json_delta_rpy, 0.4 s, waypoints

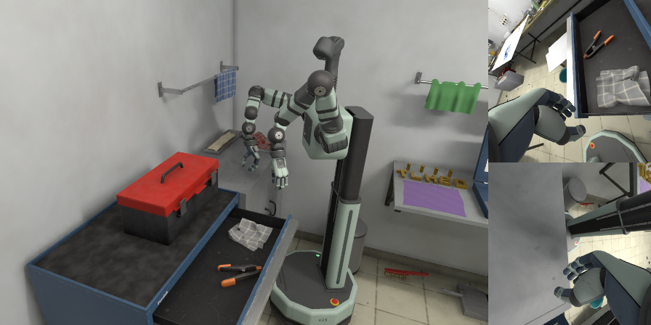R 411 -39 975, 51 26 -82, -85 -1 -53, 24, tips 12 21 104, 17 58 105, 3 58 105, -11 58 102. L 313 293 1061, 7 -25 -97, 26 -93 26, 26, tips 13 -20 104, 17 -59 105, 4 -59 105, -10 -59 102. Base. Camera 510 1467 1734, -5 -90 -44, -100 5 2

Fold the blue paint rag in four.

{"right": {"position": {"x": 0.8, "y": -1.7, "z": -0.4}, "rotation": {"roll": 0.1, "pitch": 0.0, "yaw": 0.0}, "thumb": {"thumb_x": 0.2, "thumb_y": -0.4, "thumb_z": 0.1}, "index": {"index_x": -0.3, "index_y": 0.7, "index_z": -0.6}, "middle": {"middle_x": 0.0, "middle_y": -0.1, "middle_z": 0.0}, "ring": {"ring_x": -0.2, "ring_y": 0.5, "ring_z": -0.5}}, "left": {"position": {"x": 1.0, "y": -1.8, "z": 0.2}, "rotation": {"roll": 0.1, "pitch": 0.1, "yaw": 0.0}, "thumb": {"thumb_x": -0.1, "thumb_y": 0.1, "thumb_z": 0.0}, "index": {"index_x": 0.0, "index_y": -0.1, "index_z": 0.0}, "middle": {"middle_x": -0.2, "middle_y": -0.9, "middle_z": 0.6}, "ring": {"ring_x": 0.0, "ring_y": -0.1, "ring_z": 0.0}}, "base": {"forward": 7.9, "left": -12.2, "turn_left": -8.5}}
